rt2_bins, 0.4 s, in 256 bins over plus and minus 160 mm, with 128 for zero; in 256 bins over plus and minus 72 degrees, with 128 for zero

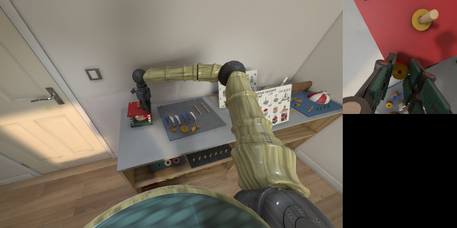R 788 -84 970, 0 -1 -100, 65 -76 0, 24. Base. Head -21 42. Camera 129 -29 1489, 69 -26 -68, -35 -94 0

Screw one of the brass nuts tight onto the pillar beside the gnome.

0 123 124 122 128 128 128 254 128 128 128 128 128
